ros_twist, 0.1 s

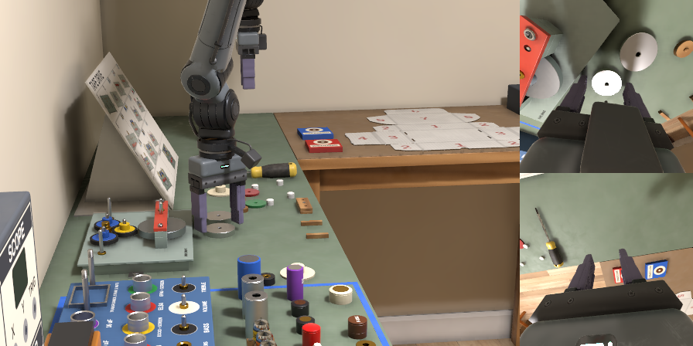R 143 -229 183, 0 0 -100, 1 -100 0, 46. L 235 328 25, 0 0 -100, -86 -51 0, 68. Base. Camera 267 1793 526, -7 -96 -27, -100 8 -2

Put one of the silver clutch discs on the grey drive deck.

right_twist: {linear: {x: 0.000, y: 0.000, z: 0.000}, angular: {x: 0.00, y: 0.00, z: 0.00}}
right_gripper: {position: 0.046}
left_twist: {linear: {x: 0.002, y: 0.003, z: -0.025}, angular: {x: 0.00, y: 0.00, z: 0.00}}
left_gripper: {position: 0.068}
cmd_vel: {linear: {x: 0.000, y: 0.000}, angular: {z: 0.00}}
